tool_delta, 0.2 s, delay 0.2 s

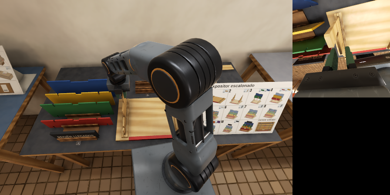R -123 521 395, 0 100 0, 100 0 5, 24. Base. Camera 720, 0 81 58, 100 0 0

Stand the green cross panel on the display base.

R499479469500500515500 B500500500
